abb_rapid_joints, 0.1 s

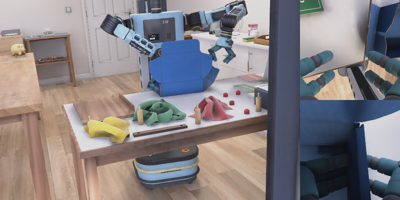R joints 103 18 -129 105 -128 66 10, 535 -101 10, 60 -17 -78, -2 -98 20, 4, tips 19 -6 106, 19 14 107, -19 11 106, -19 -9 103. L joints 121 63 -124 106 -66 72 -54, 461 251 126, 1 -27 -96, 2 -96 27, 50, tips 18 33 117, 19 -33 116, -19 -33 116, -19 33 116. Torso joints 590. Base. Camera 2248 -413 491, -95 14 -28, 17 98 -7
T_ROB_R: MoveAbsJ [103.2,18.5,-129.2,105.0,-128.2,65.7,10.3], vmax, fine, tool0;
T_ROB_R: g_MoveTo 3.9;
T_ROB_R: Set_thumb [18.5,-5.9,105.6];
T_ROB_R: Set_index [18.6,14.3,107.5];
T_ROB_R: Set_middle [-18.6,11.1,106.1];
T_ROB_R: Set_ring [-18.6,-9.0,103.0];
T_ROB_L: MoveAbsJ [121.5,63.1,-124.3,105.6,-65.6,71.5,-54.2], vmax, fine, tool0;
T_ROB_L: g_MoveTo 49.9;
T_ROB_L: Set_thumb [18.5,33.4,116.5];
T_ROB_L: Set_index [18.6,-32.8,116.1];
T_ROB_L: Set_middle [-18.6,-33.1,116.3];
T_ROB_L: Set_ring [-18.6,33.3,116.5];
Set_torso [590.2];
Set_base [0.0,0.0,0.0];

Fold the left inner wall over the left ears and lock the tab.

T_ROB_R: MoveAbsJ [101.9,17.9,-129.5,104.7,-130.6,66.8,11.4], vmax, fine, tool0;
T_ROB_R: g_MoveTo 0.0;
T_ROB_R: Set_thumb [18.5,-0.2,101.1];
T_ROB_R: Set_index [18.6,0.0,96.7];
T_ROB_R: Set_middle [-18.6,-0.1,97.3];
T_ROB_R: Set_ring [-18.6,-3.7,99.9];
T_ROB_L: MoveAbsJ [114.9,67.3,-124.8,103.3,-63.2,65.4,-62.9], vmax, fine, tool0;
T_ROB_L: g_MoveTo 49.5;
T_ROB_L: Set_thumb [18.5,33.5,116.4];
T_ROB_L: Set_index [18.6,-33.2,116.1];
T_ROB_L: Set_middle [-18.6,-33.9,116.4];
T_ROB_L: Set_ring [-18.6,33.8,116.3];
